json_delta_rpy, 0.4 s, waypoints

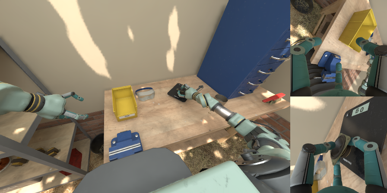R 611 -496 77, 92 1 -39, -39 0 -92, 32, tips 0 -17 143, 27 11 145, -24 8 145. L 469 201 232, 39 -37 -85, 83 -27 50, 92, tips 0 54 146, 46 -27 147, -47 -27 147. Camera 104 -24 601, 69 -20 -69, -28 -96 0

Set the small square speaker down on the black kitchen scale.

{"right": {"position": {"x": 1.4, "y": -0.7, "z": 1.3}, "grip": 0.12, "thumb": {"thumb_x": 0.0, "thumb_y": -0.1, "thumb_z": -0.2}, "index": {"index_x": -12.2, "index_y": -2.1, "index_z": -4.1}, "middle": {"middle_x": 12.6, "middle_y": -1.0, "middle_z": -4.1}}, "left": {"position": {"x": 0.6, "y": -0.7, "z": -1.1}, "thumb": {"thumb_x": 0.0, "thumb_y": 0.5, "thumb_z": 0.2}, "index": {"index_x": 0.3, "index_y": -0.3, "index_z": 0.0}, "middle": {"middle_x": -0.1, "middle_y": 0.0, "middle_z": -0.8}}}
